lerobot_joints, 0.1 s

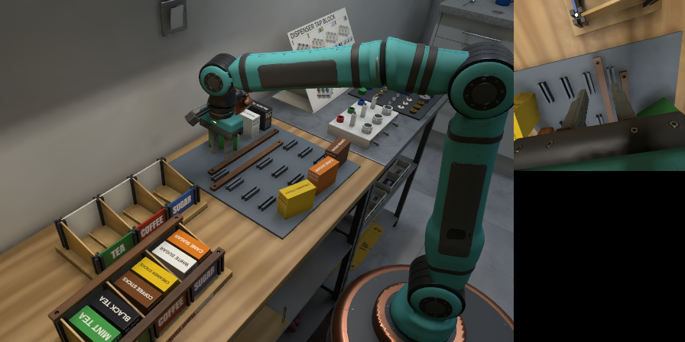R joints -20 4 101 0 75 109, 656 218 121, 0 0 -100, 100 1 0, 36. Camera 21 881 780, 48 -62 -62, -77 -64 5
{"j1.pos": -20.1, "j2.pos": 4.4, "j3.pos": 101.0, "j4.pos": 0.3, "j5.pos": 74.5, "j6.pos": 109.2, "grip.pos": 33}

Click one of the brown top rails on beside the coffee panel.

{"j1.pos": -18.3, "j2.pos": 3.9, "j3.pos": 101.8, "j4.pos": -0.4, "j5.pos": 74.3, "j6.pos": 107.9, "grip.pos": 33}
